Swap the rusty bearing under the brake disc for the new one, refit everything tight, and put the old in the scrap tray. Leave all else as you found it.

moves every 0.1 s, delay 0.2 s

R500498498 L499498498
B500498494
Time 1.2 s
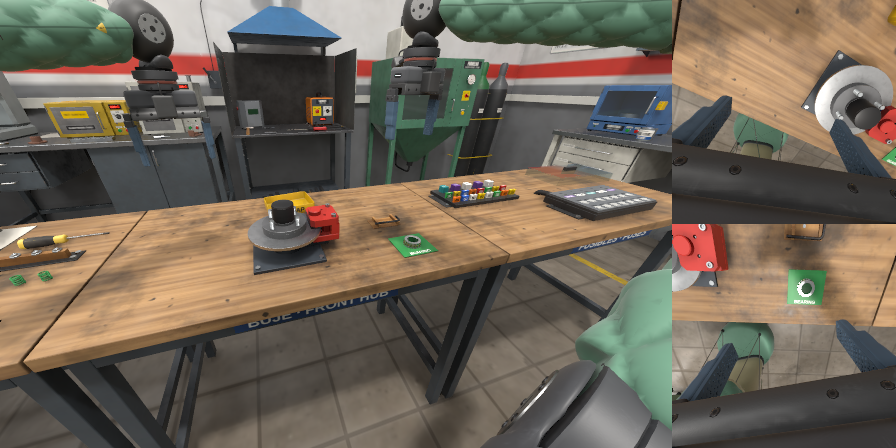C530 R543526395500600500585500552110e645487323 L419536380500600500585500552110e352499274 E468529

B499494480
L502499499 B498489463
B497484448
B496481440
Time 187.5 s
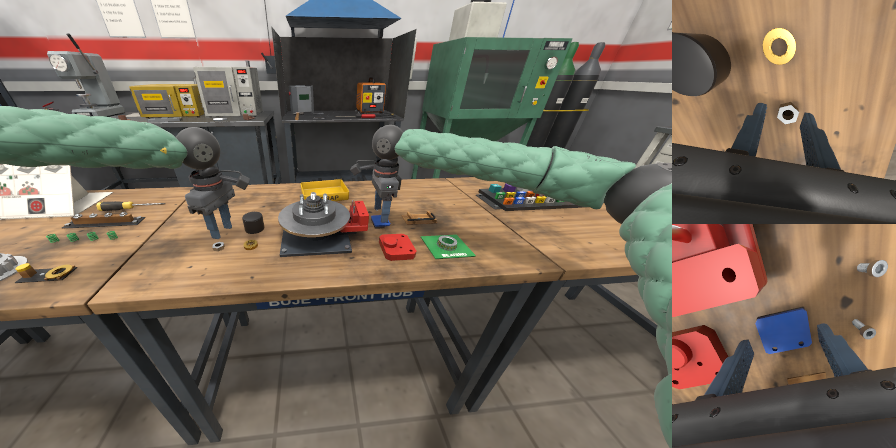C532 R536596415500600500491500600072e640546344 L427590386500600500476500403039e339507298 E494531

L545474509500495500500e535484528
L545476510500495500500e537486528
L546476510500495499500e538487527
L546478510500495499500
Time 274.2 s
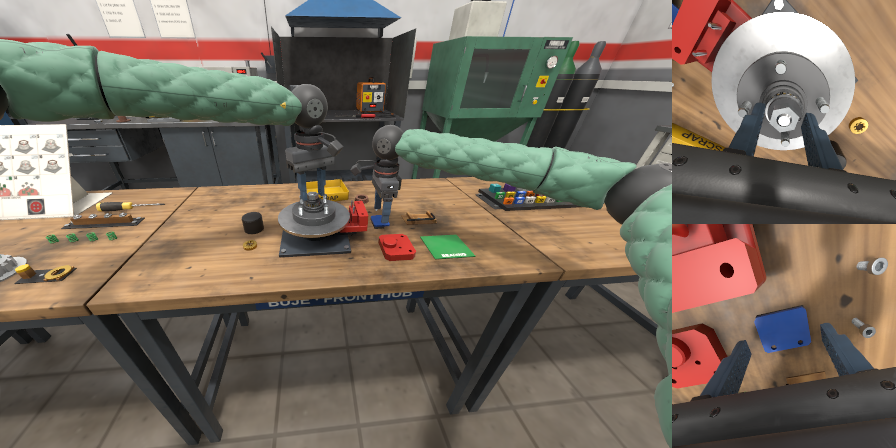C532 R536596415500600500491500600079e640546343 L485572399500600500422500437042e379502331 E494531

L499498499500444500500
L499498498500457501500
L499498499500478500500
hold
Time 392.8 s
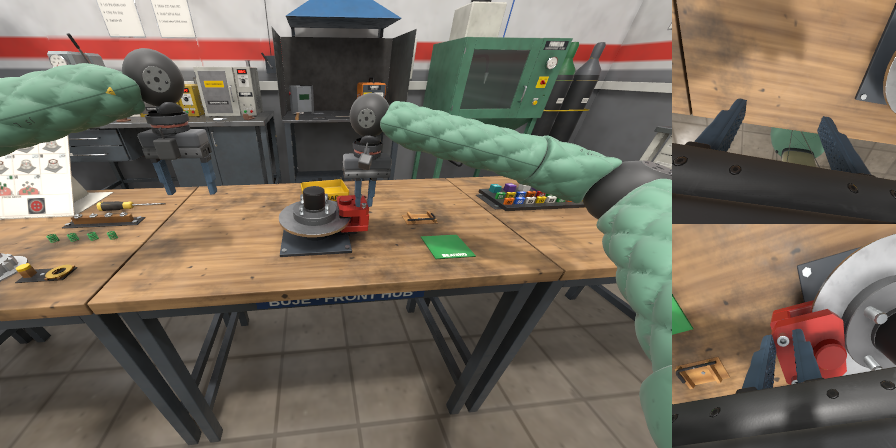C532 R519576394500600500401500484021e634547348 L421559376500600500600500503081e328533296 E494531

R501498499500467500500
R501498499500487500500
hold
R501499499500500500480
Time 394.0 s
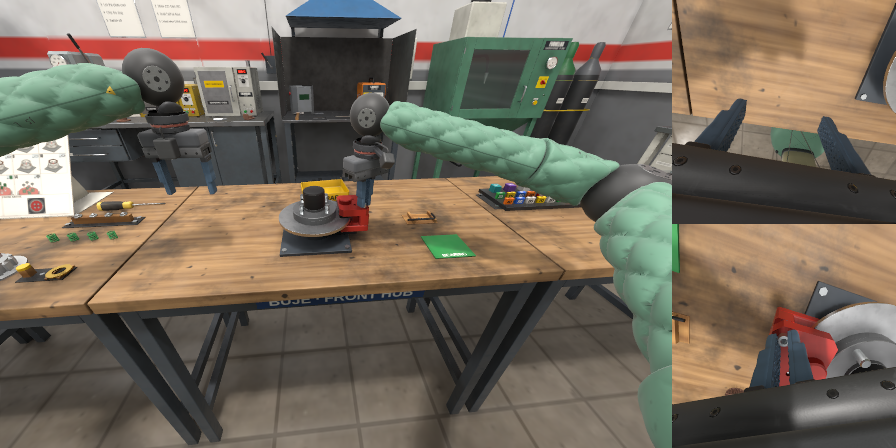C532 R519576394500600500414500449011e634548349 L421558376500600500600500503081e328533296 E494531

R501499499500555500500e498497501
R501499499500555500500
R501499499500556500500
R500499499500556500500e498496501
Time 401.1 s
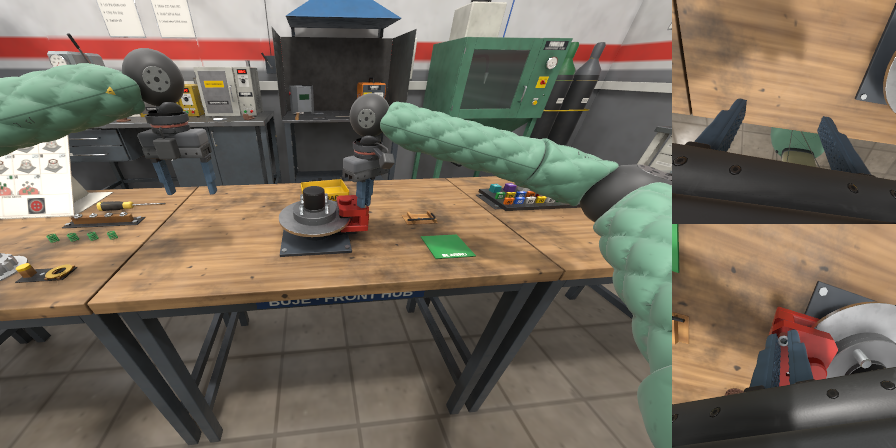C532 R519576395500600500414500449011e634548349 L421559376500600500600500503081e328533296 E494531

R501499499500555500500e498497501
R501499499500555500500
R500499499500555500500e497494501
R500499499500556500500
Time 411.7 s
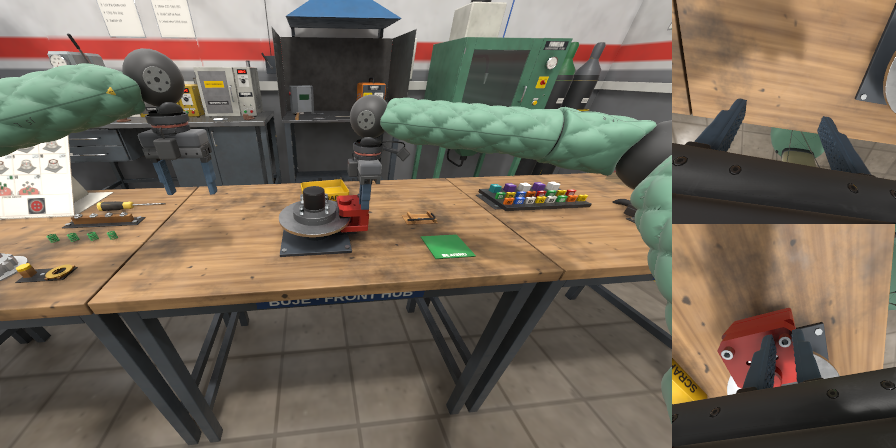C532 R519577395500600500507500400020e635529344 L421559376500600500600500503081e328533296 E494531

R500493499
R500486499
R501479499500499500500
R503476499500497500495e496491500
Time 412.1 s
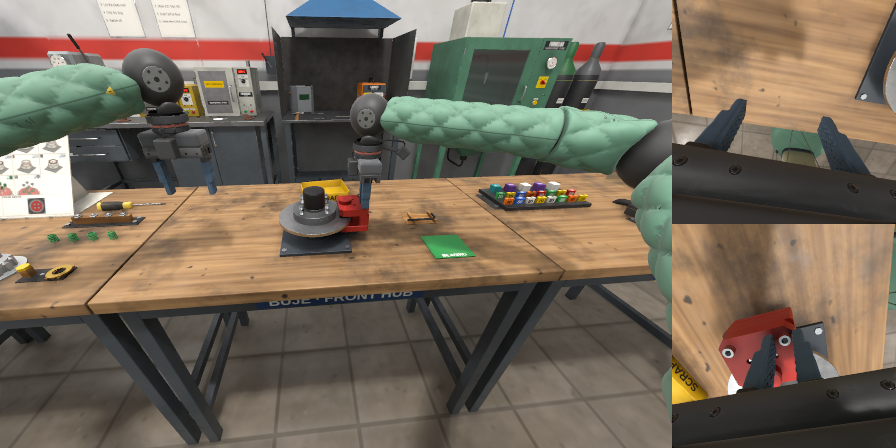C532 R519575395500600500507500400020e635529344 L421559376500600500600500503081e328533296 E494531

R506481500502489500500
R510488502504478500500
R516496504505467499500
R522500505507459498500e515513493
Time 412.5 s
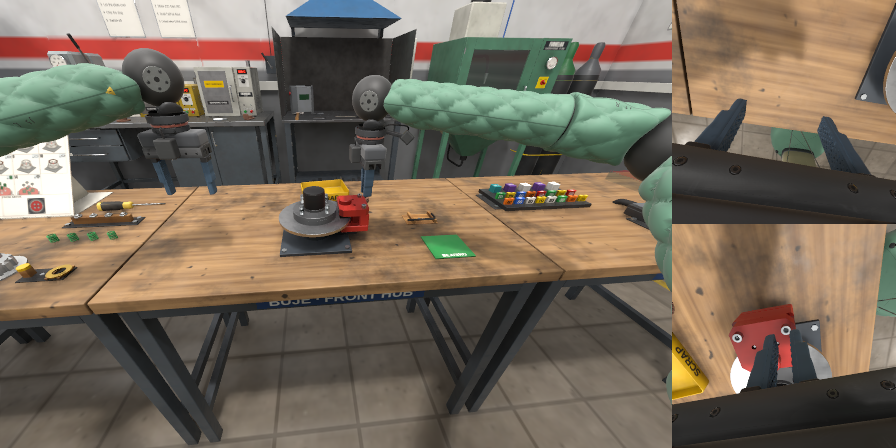C532 R521568395500600502518502402015e635525343 L421559376500600500600500503081e328533296 E494531

R528505507508452497500e521513488
R531507507509449495500e523515486
R531510507509448493500e524517485
R532511508509448492500e523517484
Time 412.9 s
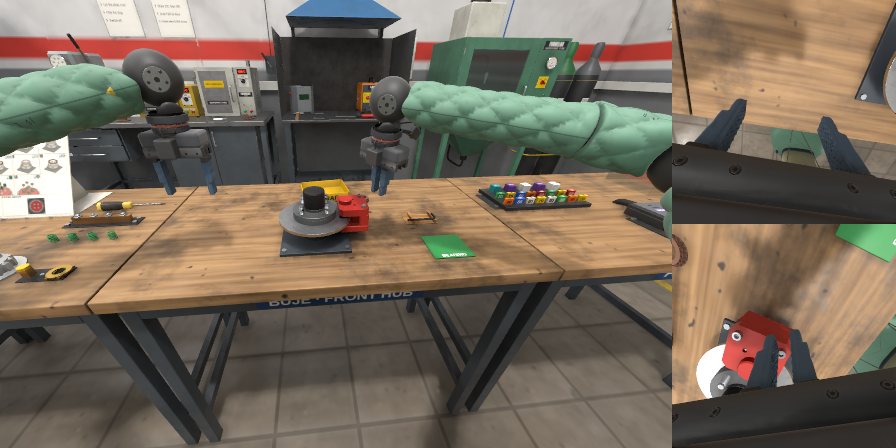C532 R530569398499599512572509431015e643529338 L421559376500600500600500503081e328533296 E494531

R532513509509449490500e523517483
R532515509510449488500e523517482
R532516508510449487500e523515480
R532516508510450485500e523515479
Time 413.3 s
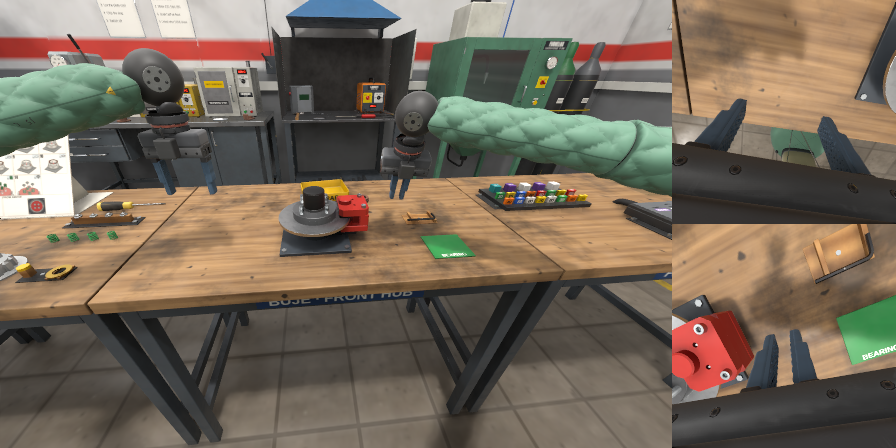C532 R543574402498597524600502500015e654535330 L421558376500600500600500503081e328533296 E494531

R532517509510450483500e519515481
R530517509510451482500e519513480
R529517509510452481500e518513480
R528517509511453480500e516513481
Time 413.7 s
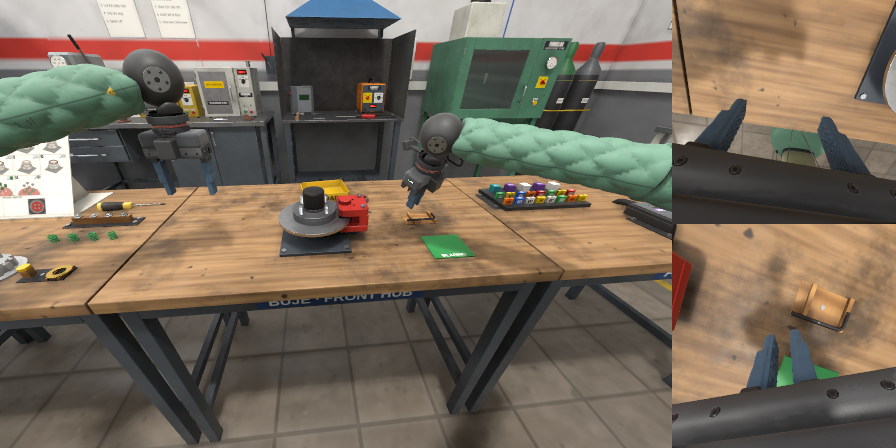C532 R557582406497593536572477565015e664541320 L421558376500600500600500503081e327533296 E494531

R523516508510460481500e513509484
R517513507508468484500
R510510506506477488500
R506507504504486492500
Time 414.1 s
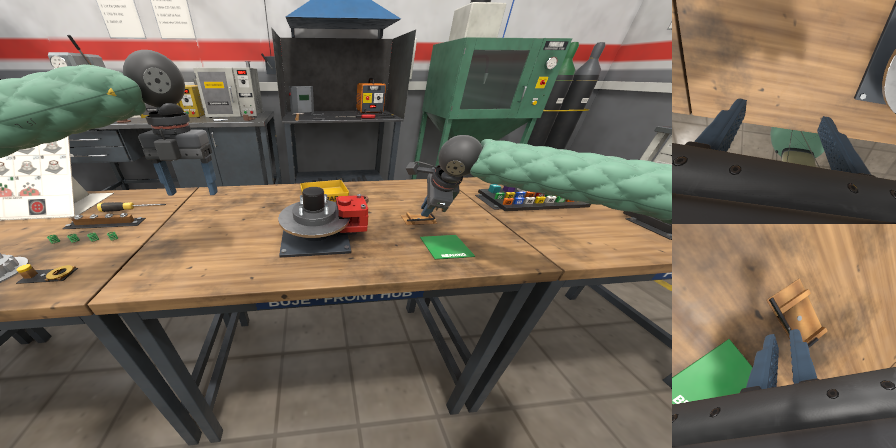C532 R567590410495588547512454588015e672545311 L421559376500600500600500503081e327533296 E494531

R502503501502494496500
hold
R499498499
R499498499500500500500
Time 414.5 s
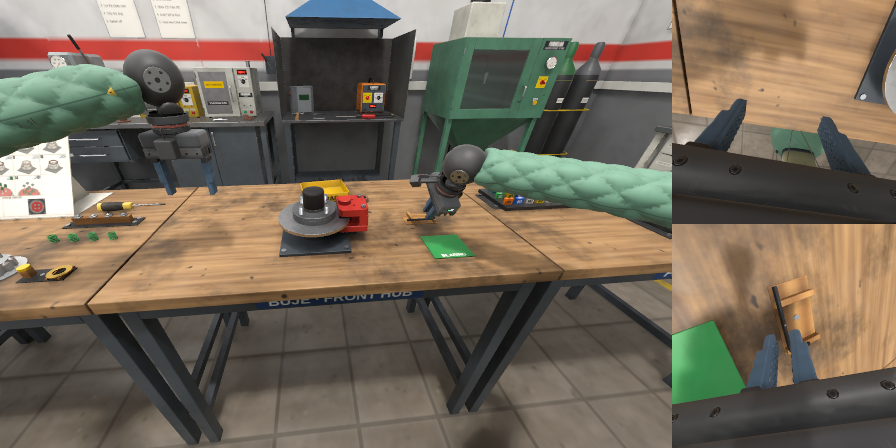C532 R570593411495586550492450586015e674547308 L421559376500600500600500503081e327533296 E494531

R499499500
R498502502
R497507505
R497512508
R498514509
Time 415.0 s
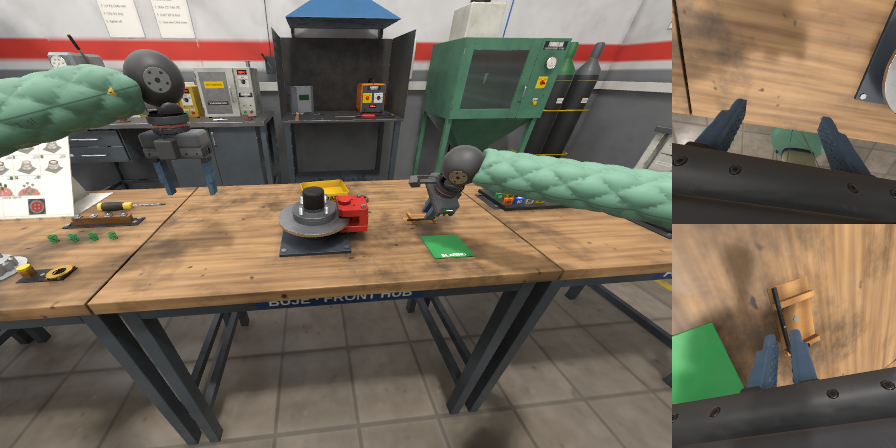C532 R569594412495587550492450586015e673547308 L421559376500600500600500503081e327533296 E494531

R499513507
R499509505
R499503502500500500500
hold
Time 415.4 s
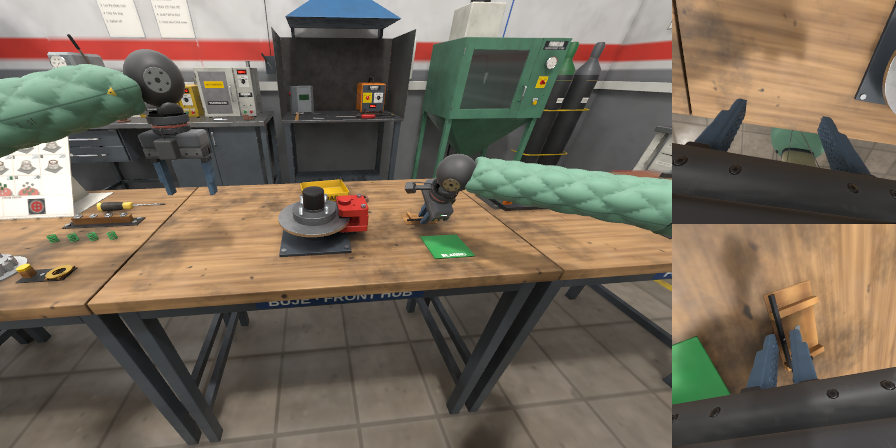C532 R569600416495587550492450586015e672549311 L421559376500600500600500503081e327533296 E494531

hold
R500499499500500500485
R500499499
hold
hold
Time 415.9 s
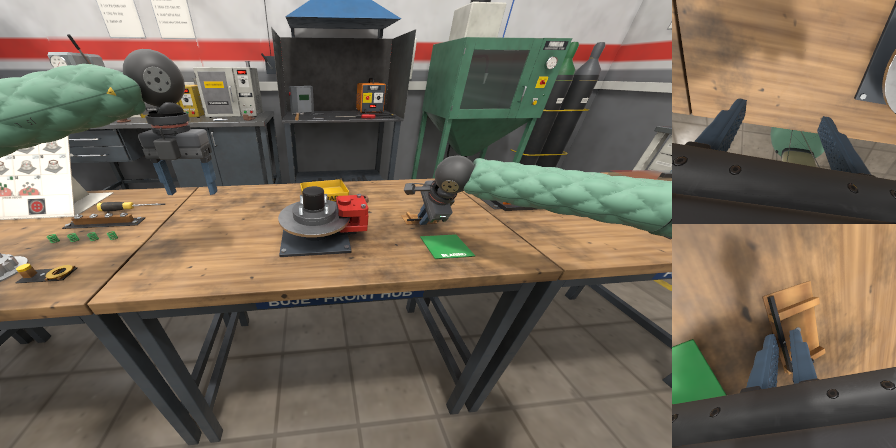C532 R569601416495587550492450586007e671549312 L421559376500600500600500503081e327533296 E494531

hold
hold
hold
R499498499
R498498499
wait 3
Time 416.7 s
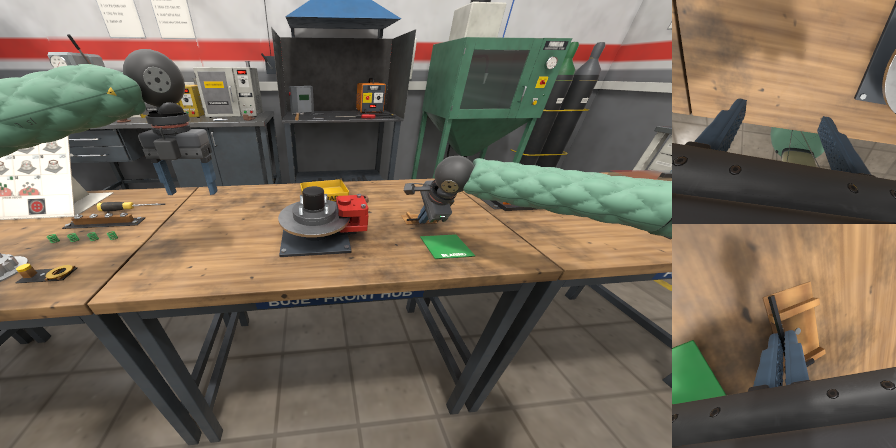C532 R568600416495587550492450586005e671549312 L421559376500600500600500503081e327533296 E494531

R500492498
R499485498500501501500
R494475498497505506500e496491505
R487468496494510514500
R475461494489517524500
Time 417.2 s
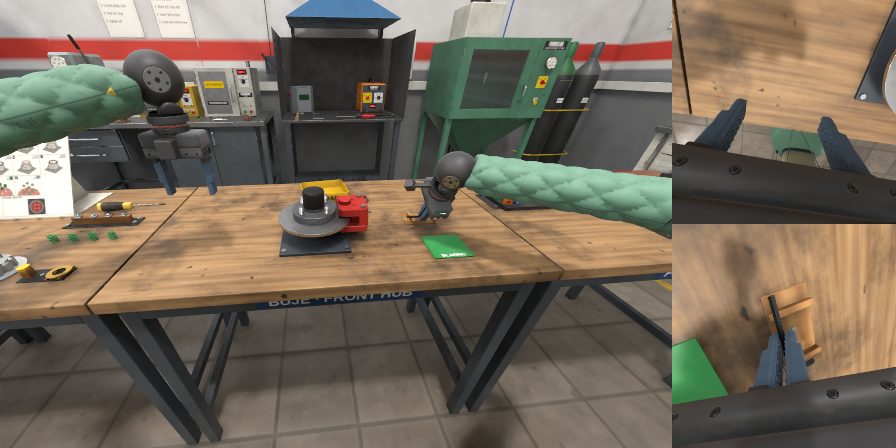C532 R568597416494587549494451587005e671549311 L421559376500600500600500503081e327533296 E494531

R464458491483524533500
R456459489478528537500e489498515
R453462489474529537500e488498516
R451465489471528536500e486500518
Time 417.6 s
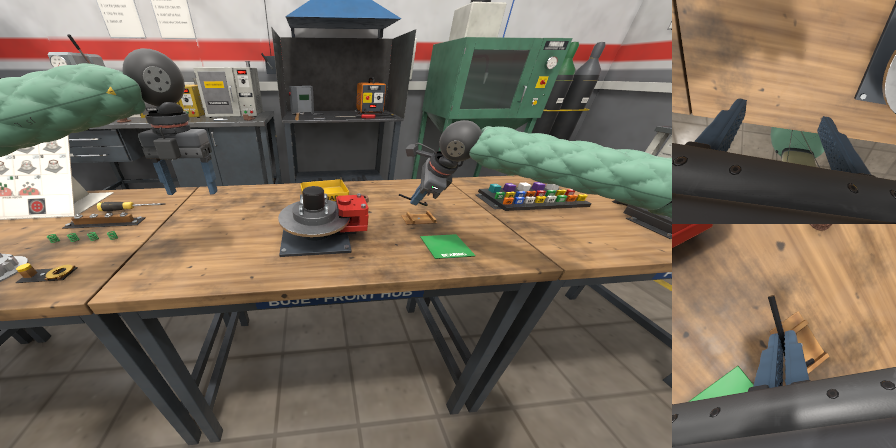C532 R557581414473589537534473590005e670546314 L421558376500600500600500503081e327533296 E494531

R451468488467527535500e486504518
R451471488464526533500
R453474489462524530500
R458481490462521527500
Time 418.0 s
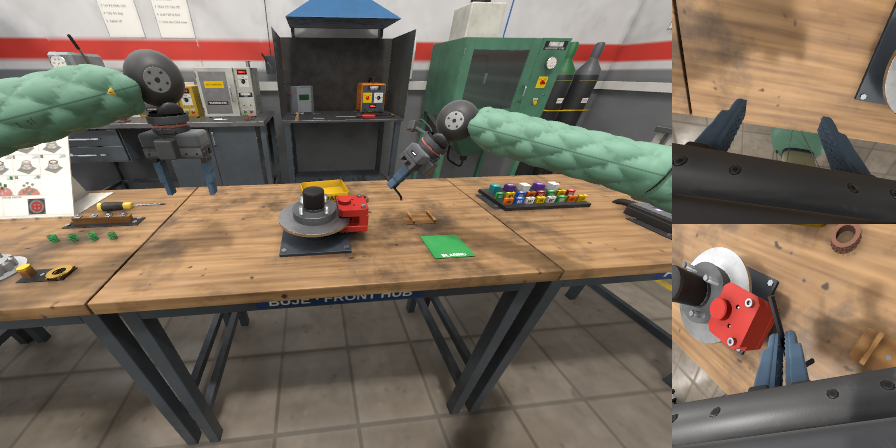C532 R536567409440578517566536566005e666545319 L421559376500600500600500503081e327533296 E494531

R463487491464517524500e488513515
R475497493471512518500e491513511
R485504495480507511500e493515509
R492511497490504506500e496515506
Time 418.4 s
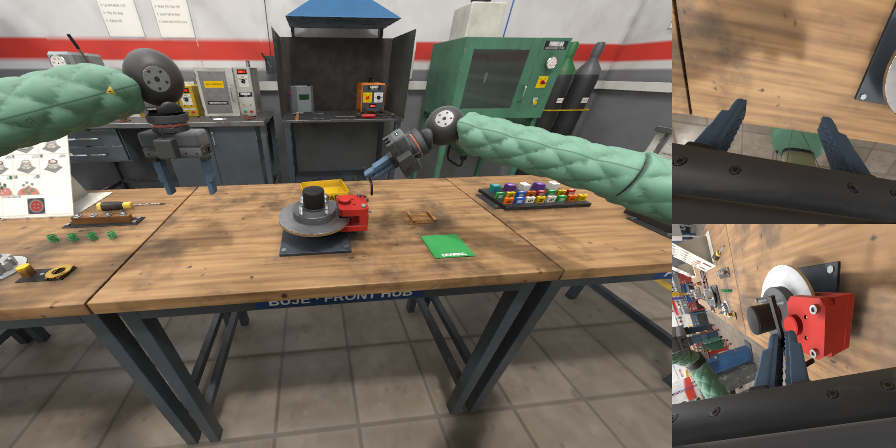C532 R520560406418557501556581515005e661548324 L421558376500600500600500503081e328533296 E494531

R497512498e496510505
R500507498500500501500
hold
hold
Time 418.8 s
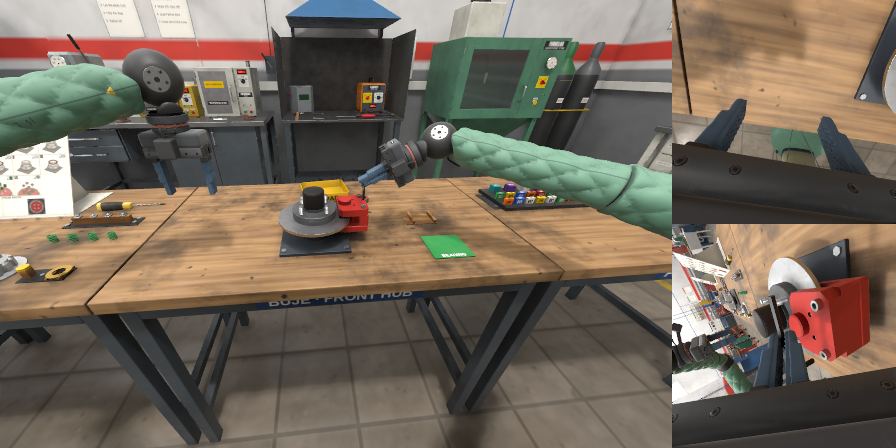C532 R517565405413550498550587502005e661553325 L421558376500600500600500503081e327533296 E494531

hold
R500500499500501499500
R501502500500502499500
R501503500
R501504499500501500500
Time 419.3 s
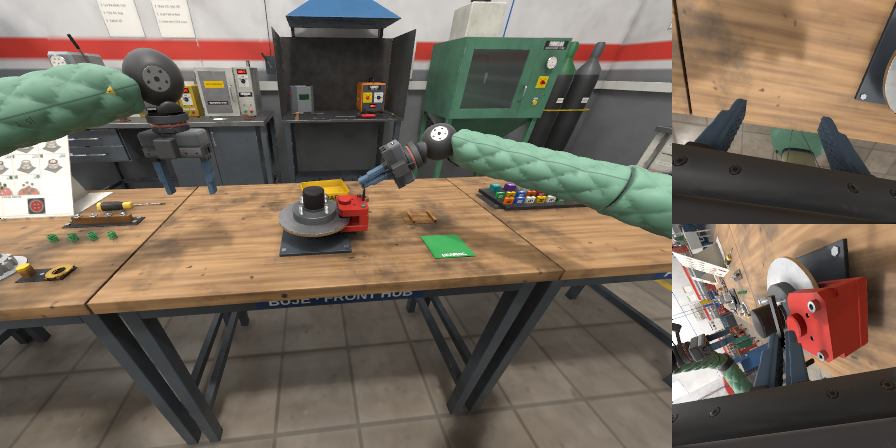C532 R517566405413550498550587501005e661553325 L421558376500600500600500503081e328533296 E494531

hold
hold
hold
R500500499
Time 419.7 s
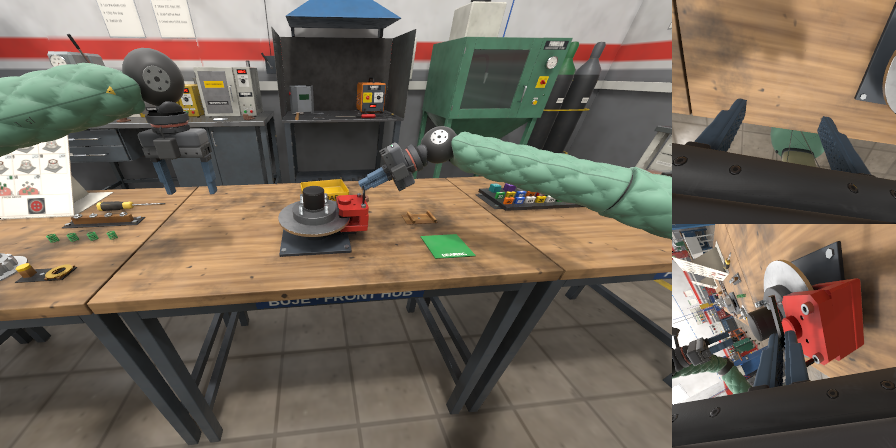C532 R517567405414550500550586500005e662554325 L421558376500600500600500503081e327533296 E494531

R500501499
R500502499
R500502499
hold
R500500499
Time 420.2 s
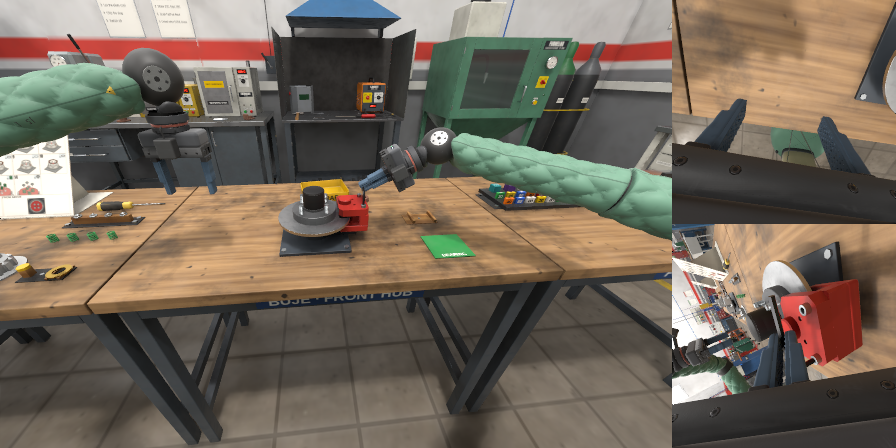C532 R517568405414550500550586500005e662554325 L421558376500600500600500503081e328533296 E494531

hold
hold
R500500499
R500501499
hold
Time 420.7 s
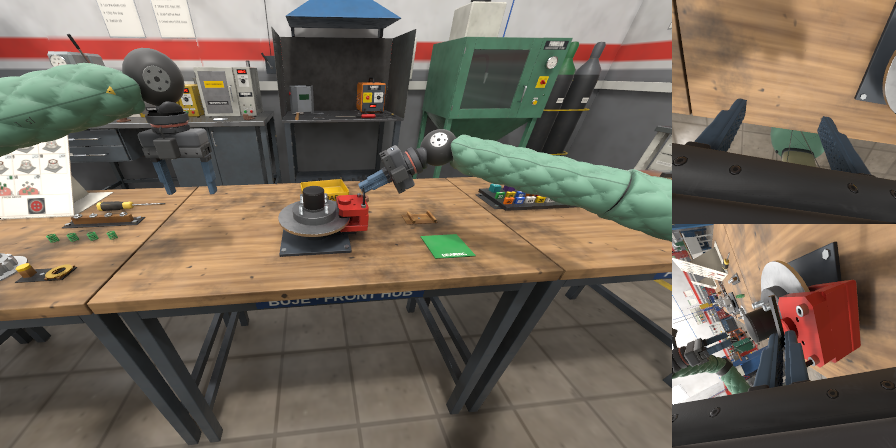C532 R518569405414550500550586500005e662554324 L421558376500600500600500503081e328533296 E494531

hold
R503499499501508499500
R507500499501516499500
R510499499501519500500e512485484
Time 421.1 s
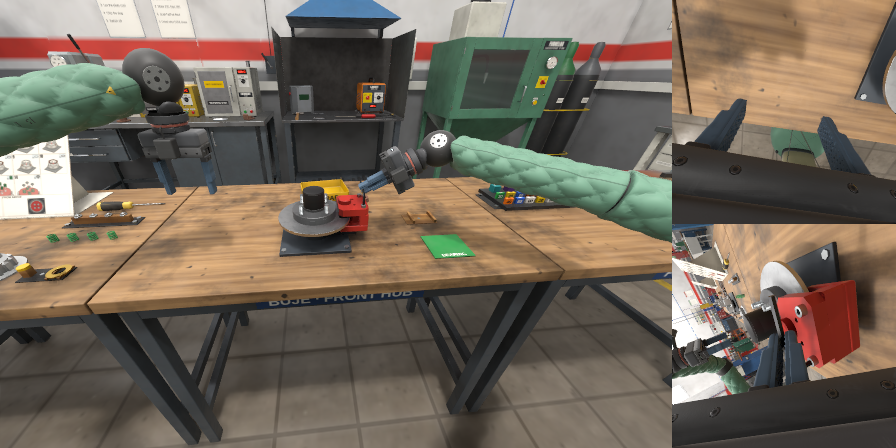C532 R518569405414550500550586499005e662555324 L421558376500600500600500503081e328533296 E494531

R510500498499519500500e511484485
R511500497499519499500
R511499496499517499500
R508499496498511500500
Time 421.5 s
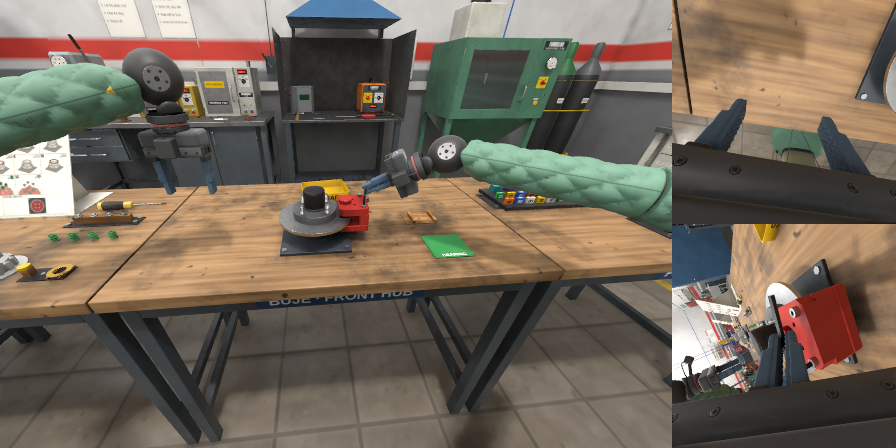C532 R520569405417549525548587487005e668549318 L421558376500600500600500503081e328533296 E494531

R506499496
hold
hold
R501499498499496499500
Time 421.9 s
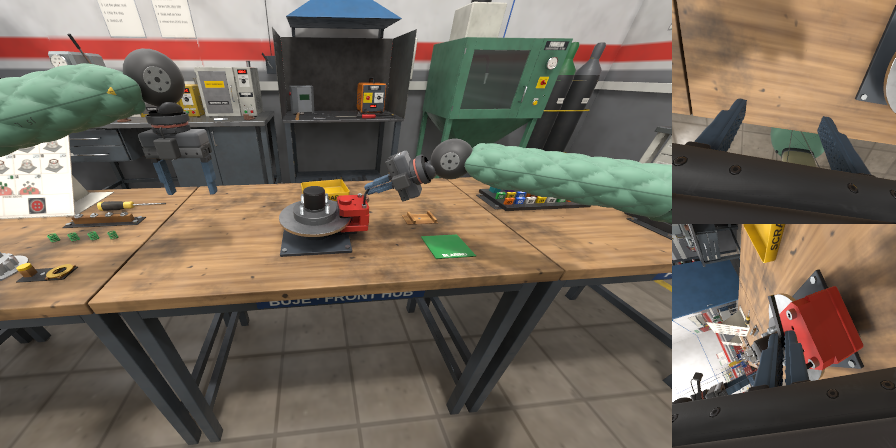C532 R522569405421549536546587482005e670545313 L421559376500600500600500503081e328533296 E494531

R498498500500493499500
R498496500500494500500
R499494500
R500492500
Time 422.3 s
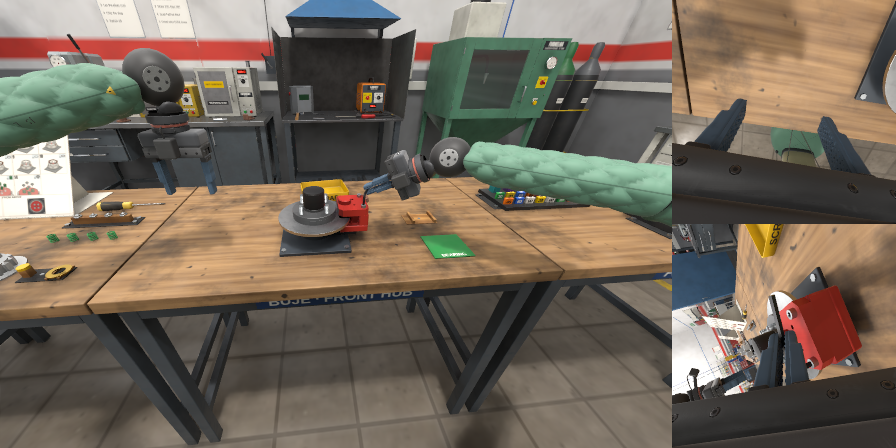C532 R521569405419550531547587484005e669546315 L421558376500600500600500503081e327533296 E494531

R500492500
R500495499
hold
hold
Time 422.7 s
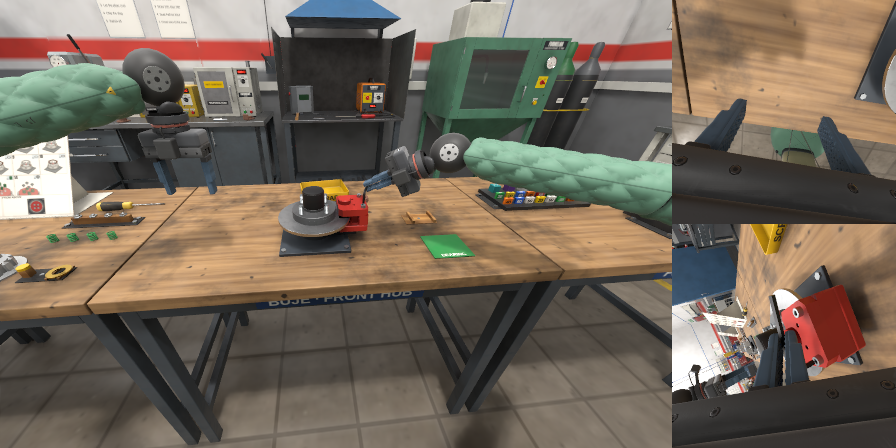C532 R521567406419550530547587485005e669546315 L421558376500600500600500503081e328533296 E494531

R499494500
R498489502500499500500
R497487509500497500500e491498512
R496487516499495500500
R495490524499493500500
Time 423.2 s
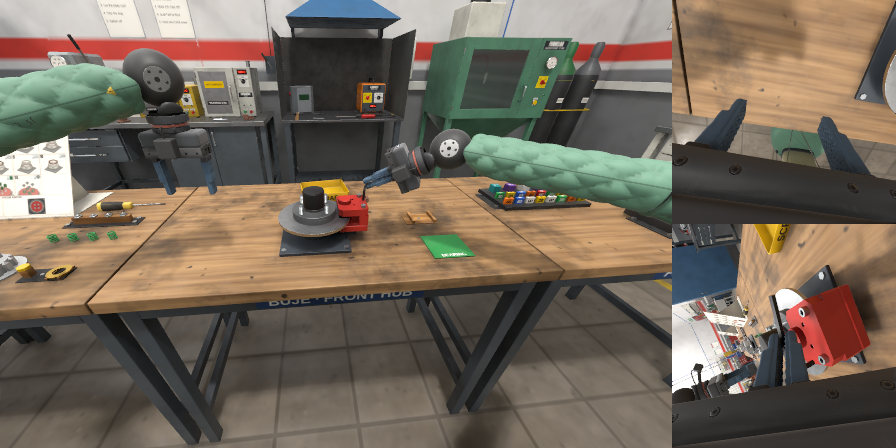C532 R521565407418550529547587486005e668546316 L421558376500600500600500503081e327533296 E494531

R493494529499492500500
R494499527500493500500
R496503519500494500500
R498506509
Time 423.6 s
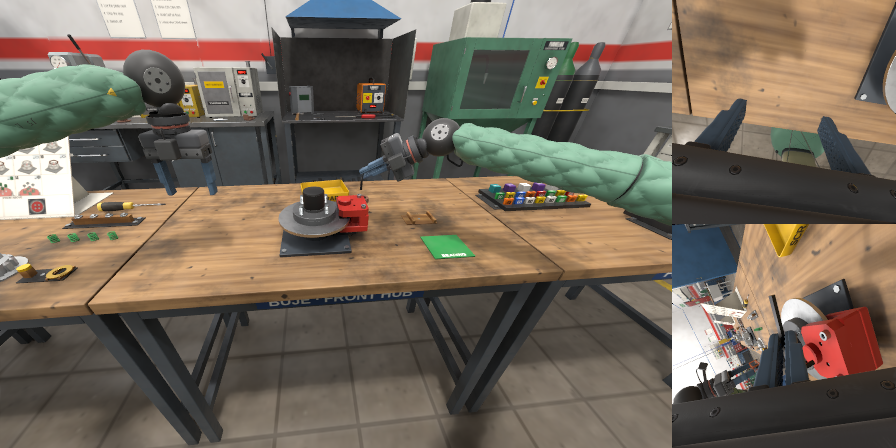C532 R518562417416550519549586489005e662547324 L421559376500600500600500503081e328533296 E494531

R499506502e494506507
R500505499e495502505
hold
R500499499
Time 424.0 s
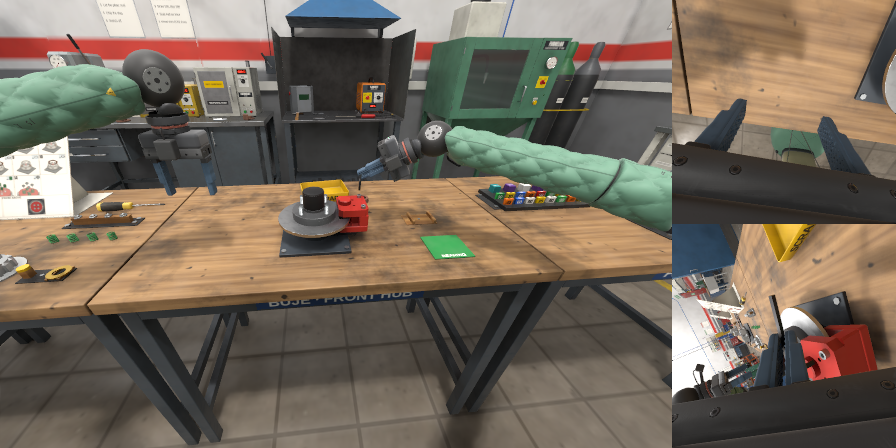C532 R518566421415550516549587491005e658551328 L421559376500600500600500503081e327534296 E494531

hold
hold
R500499499501500500500
R500499499502502499500
R500499499502503499500
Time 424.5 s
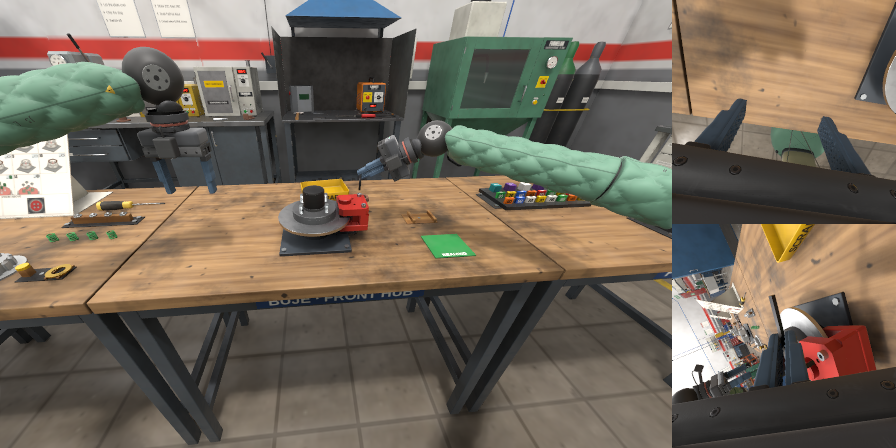C532 R518565421415550516549587491005e658549328 L421558376500600500600500503081e328533296 E494531

R501499499502504499500
R501502499502503499500
R501502499
R500502499
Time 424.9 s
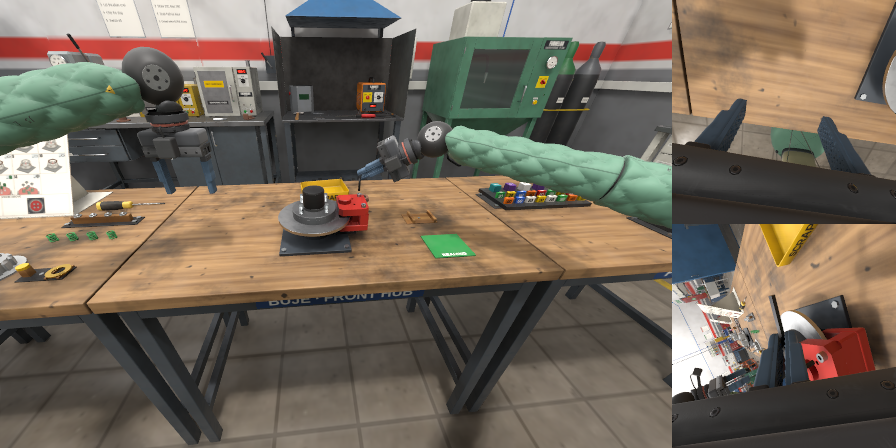C532 R518565421416551521550586491005e659548327 L421558376500600500600500503081e328533296 E494531

hold
hold
hold
R500499499
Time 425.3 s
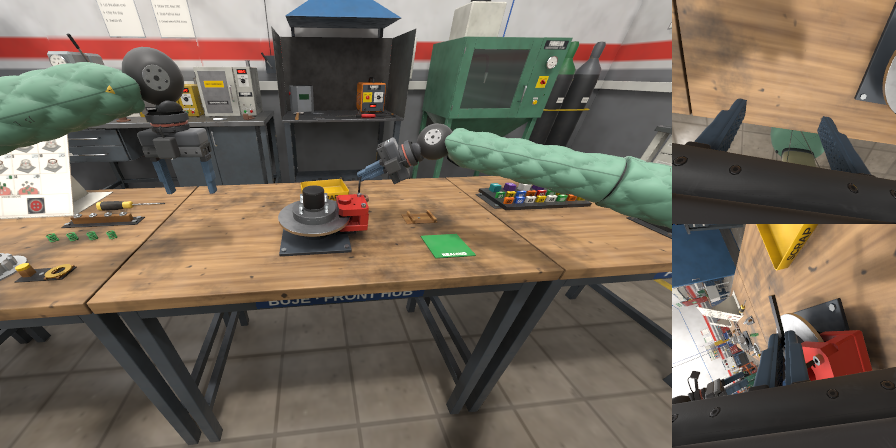C532 R518567422417551522550586492005e659548327 L421558376500600500600500503081e328533296 E494531

R500501499
R500502499
R500502499
R500501499
hold
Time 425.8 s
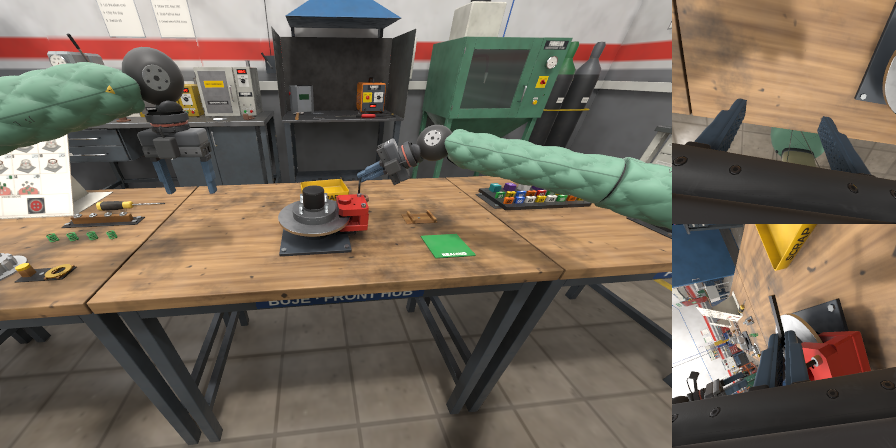C532 R518568422417551522550586492005e659549327 L421558376500600500600500503081e328533296 E494531

hold
hold
R500499499
R500500499
hold
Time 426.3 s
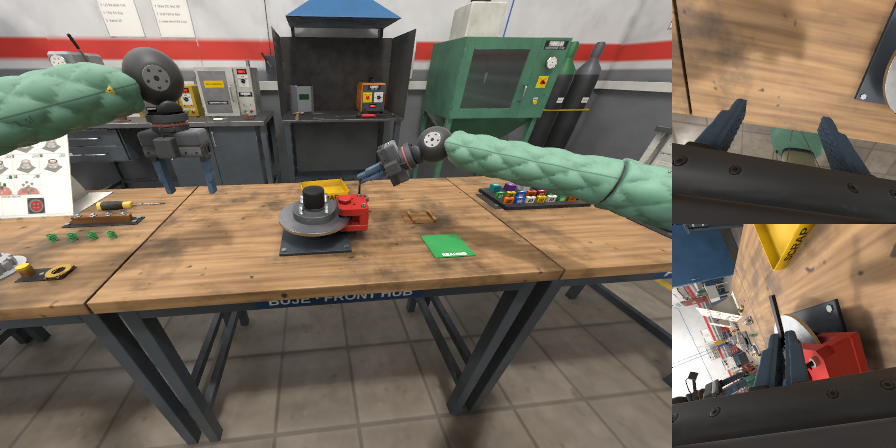C532 R518568422417551522550586492005e659549327 L421558376500600500600500503081e328533296 E494531

hold
R500499499
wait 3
R504498498500508499500
R507498498500516499500
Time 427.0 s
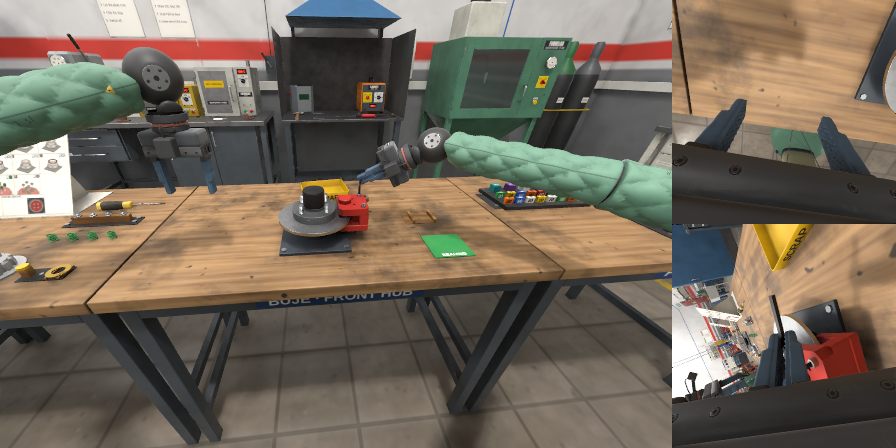C532 R518569422417551522550586492005e659549327 L421558376500600500600500503081e328533296 E494531

R509498497500519500500e507476489
R509498496500518500500e504474491
R509499494499519500500e502474492
R509499493498518500500e500478494
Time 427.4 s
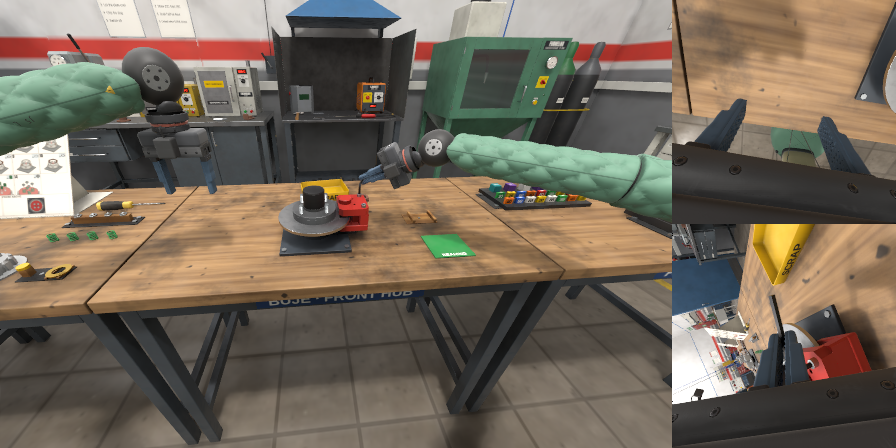C532 R520569422422551537548586484005e662543323 L421558376500600500600500503081e328533296 E494531

R507498494498511500500
R504498495498504500500
hold
hold
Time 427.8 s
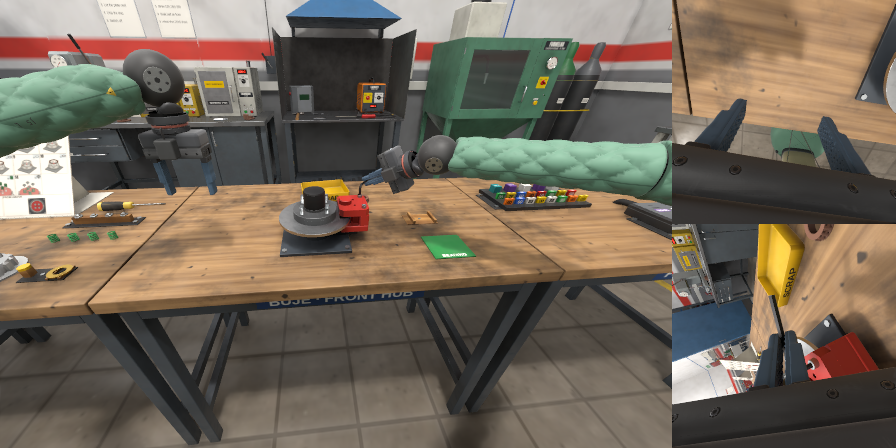C532 R523569421433550554543586474005e664534319 L421559376500600500600500503081e328533296 E494531

R500498498499496500500
R498497500500492500500
R498495500
R499494500
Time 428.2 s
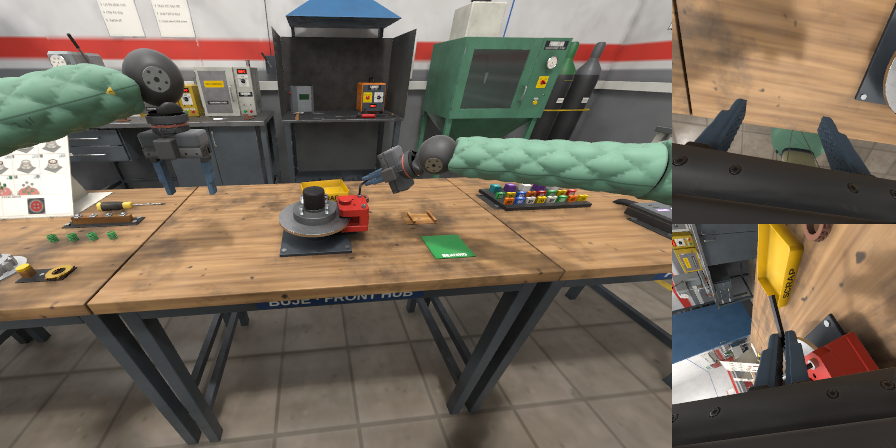C532 R522569420432551553544586474005e664534319 L421559376500600500600500503081e328533296 E494531

R500493500501499500500
R500494499
R499496499
hold
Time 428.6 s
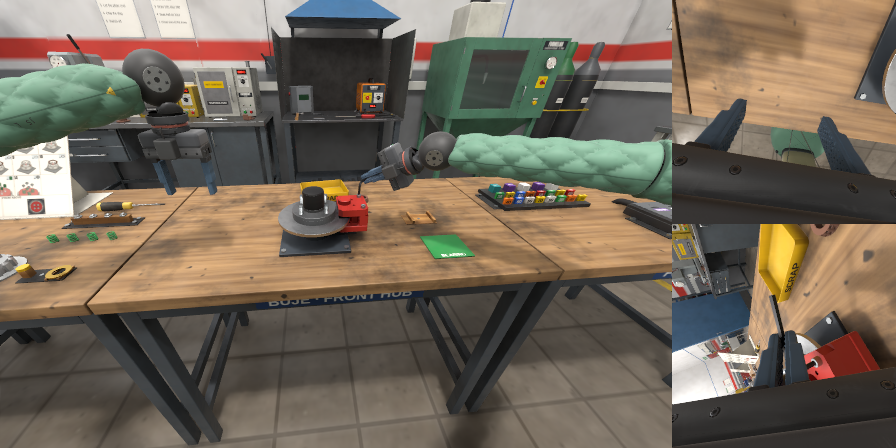C532 R522568421429550550545586477005e663535320 L421559376500600500600500503081e327533296 E494531

hold
hold
R500493498
R501487498
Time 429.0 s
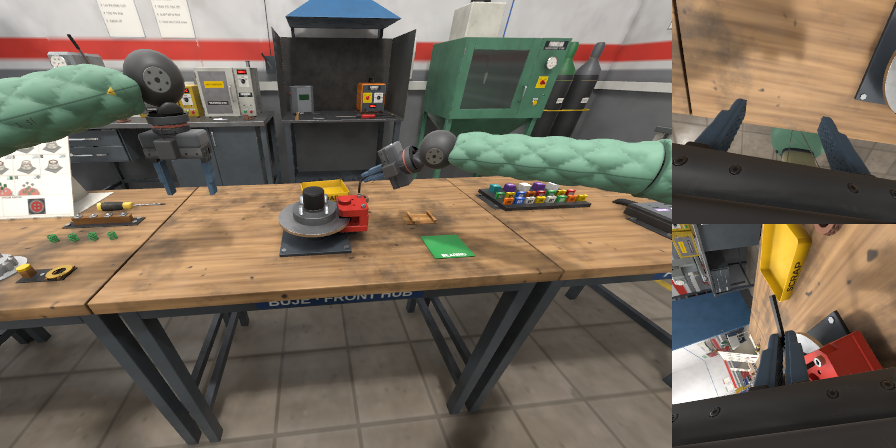C532 R522567421429550549545586477005e663535320 L421559376500600500600500503081e328533296 E494531

R502483498502499497500
R504483498505496493500e497493502
R509489498511492487500e497493501
R516496498517487479500e501496498
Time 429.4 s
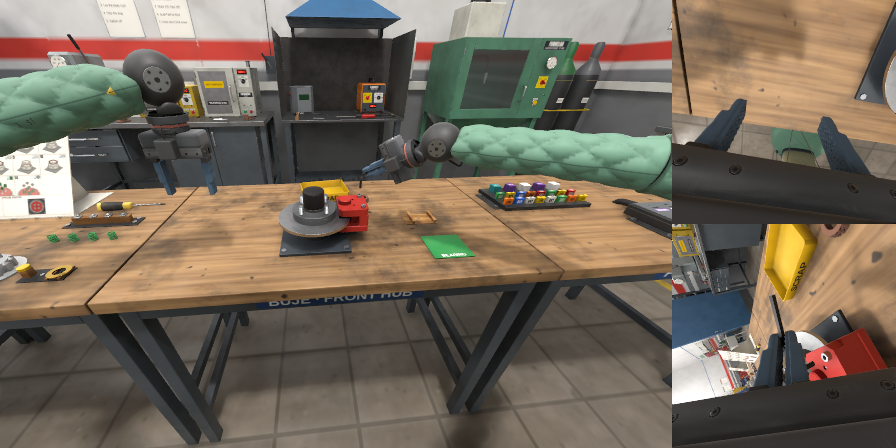C532 R522562421430551549547586479005e663534319 L421559376500600500600500503081e327533296 E494531

R524505496522482472500e503499496
R530510496525478467500e505500494
R535516495526475464500e506500492
R536521495524473463500e506503493
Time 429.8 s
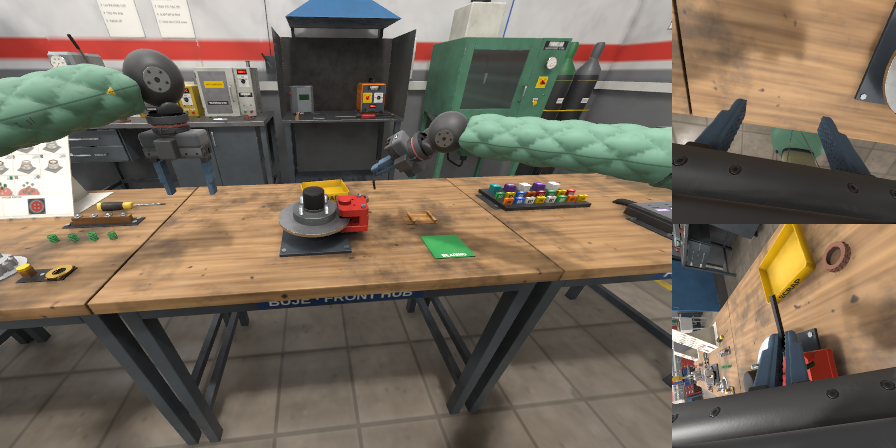C532 R530562420437560550574566513005e665531317 L421559376500600500600500503081e328533296 E494531

R536522495522472464500e506503493
R536524496521471464500e505501493
R536526495519470464500
R535528495517468463500
